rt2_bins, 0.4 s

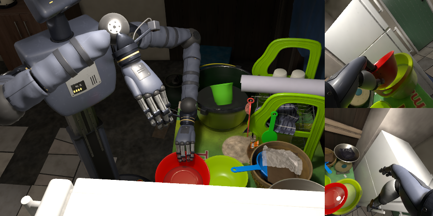R 525 37 1457, 0 0 -100, 100 0 0, 96, tips 15 -12 123, 21 106 124, 4 106 125, -13 107 122, -28 104 102. L 408 193 991, 36 -35 -86, -55 67 -50, 0, tips 16 -35 125, 21 -49 125, 4 -48 123, -13 -48 122, -28 -66 109. Camera 1044 -268 2016, -62 39 -68, 61 79 -10

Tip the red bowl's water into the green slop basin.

0 128 128 128 128 128 128 0 128 128 128 128 128 128 128 128 128 128 128 128 128 128 128 130 125 129 131 130 123 255 128 128 128 128 128 128 128 128 128 128 128 128 128 128 128
